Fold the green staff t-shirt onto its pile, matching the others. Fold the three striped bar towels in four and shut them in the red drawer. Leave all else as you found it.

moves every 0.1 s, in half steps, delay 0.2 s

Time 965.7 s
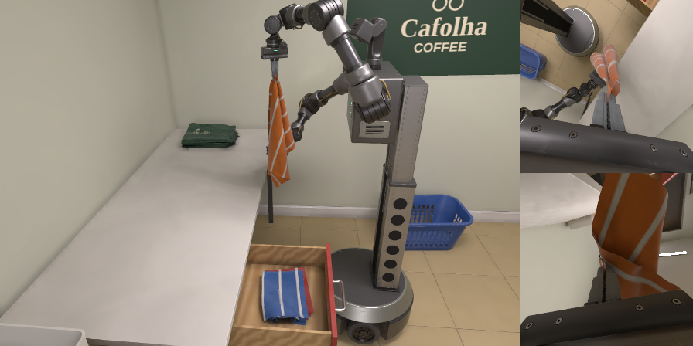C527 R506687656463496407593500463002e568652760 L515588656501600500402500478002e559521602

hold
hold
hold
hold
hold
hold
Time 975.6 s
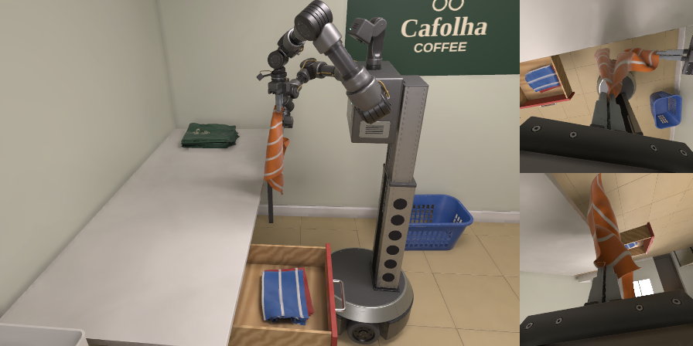C527 R519673684479565427596501473002e569604781 L518622633500600500556500583002e545525578

R516494518524496493500 L502550464500532500500
R514494520525496494500 L502552464500532500500
R515492521525496494500 L503550466500532500500e470528475
R517494520527496493500 L504548468500532500500e465534468
R517494520526496491500 L503550466500532500500e466536470
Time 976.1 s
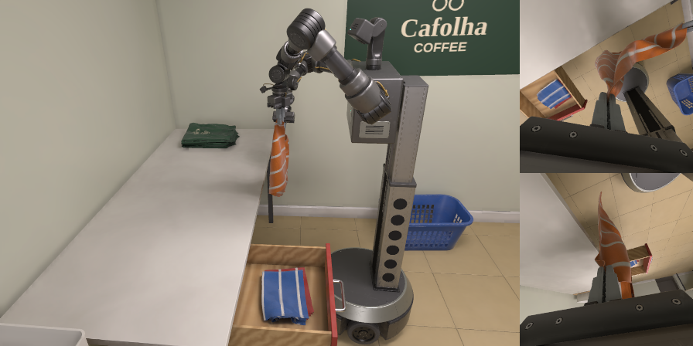C527 R523671689485580443597501476002e565593778 L519634624500600500577500564002e537532571

R516496518526494491500 L501550463500534500500e466538470
R515496521525496494500 L499548464500534500500e465542468
R515496521525496497500 L500548466500534500500e469542470
R515496521524496495500e482458471 L501548467500532500500e469544470
R517494520524496495500 L501548467500532500500e470548468
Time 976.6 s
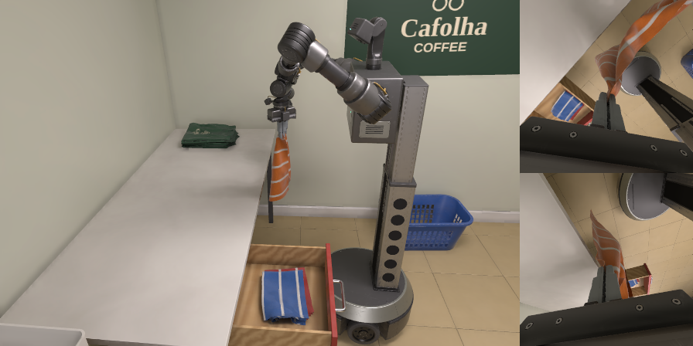C527 R527670694491592461598501479002e560583772 L519647615500600500592500539002e529542564

R517494520524496495500 L500548466501532502500
R517496520525498494500 L499550464501532502500
R515496521525498494500 L498548467500532500500e479544471
R515496521524496495500 L498548467500532500500e477556467
R515496521524496495500 L498546467500532500500e478554466
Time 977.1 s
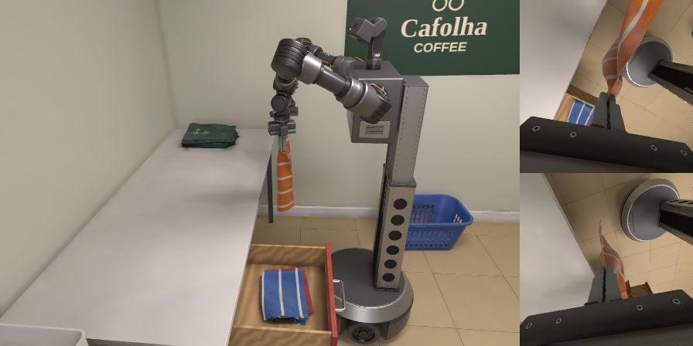C527 R531669699496598481598501482002e555574764 L519659607500600500599500512002e522553556

R516496518522496497500 L500542468500530500500e482550468
R514496517519496496500 L500538473500526500500e485550469
R511498512515498497500 L499530478498520501500e490540475
R507498510510498497500 L498520487498514501500
L498508494
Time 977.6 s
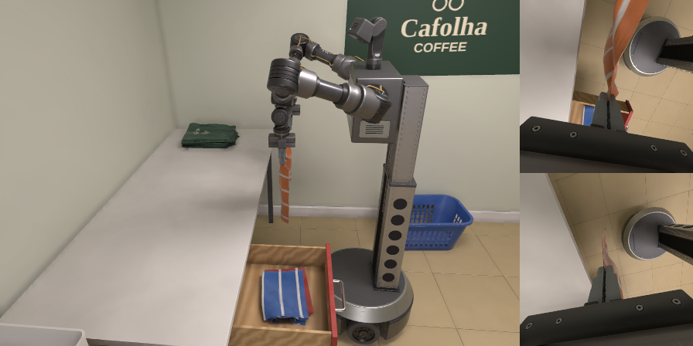C527 R534668704500600499599500485002e551569756 L518670599500600500599500487002e518566548

L500502500500502500500
hold
hold
hold
hold
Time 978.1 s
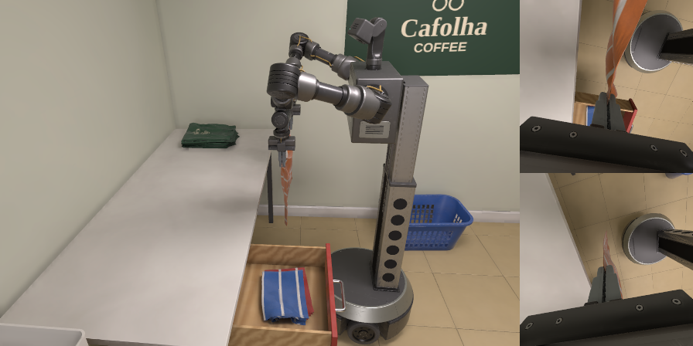C527 R534668704500600500599500485002e551568755 L518671599500600500599500485002e518567548

hold
hold
hold
hold
hold
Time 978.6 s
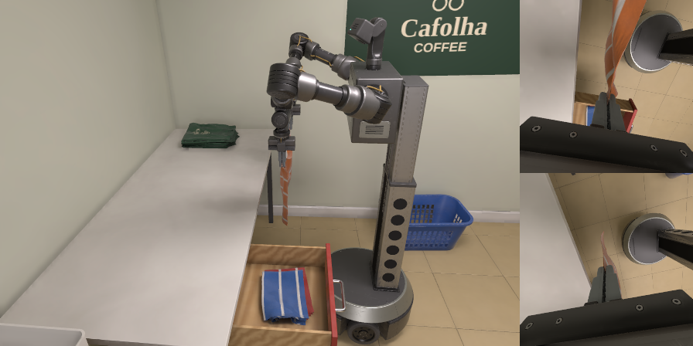C527 R534668704500600500599500485002e551568755 L518671599500600500599500485002e518567548

hold
hold
hold
hold
hold
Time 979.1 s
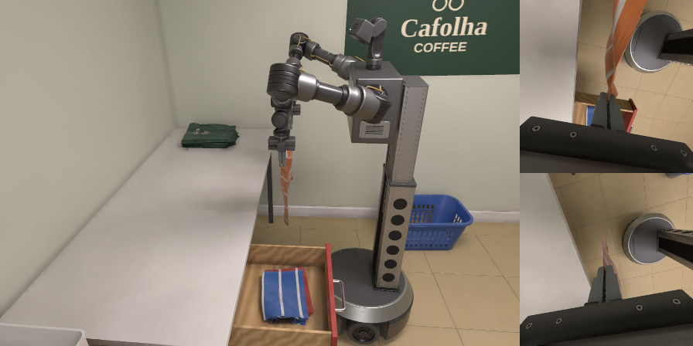C527 R534668704500600500599500485002e551568755 L518671599500600500599500485002e518567548

hold
hold
hold
hold
hold
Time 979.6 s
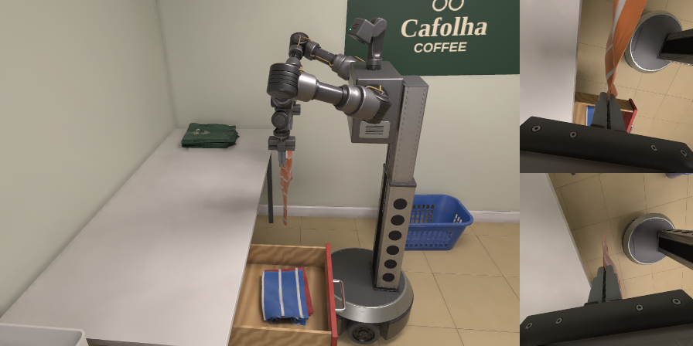C527 R534668704500600500599500485002e551568755 L518671599500600500599500485002e518567548

hold
hold
hold
hold
hold
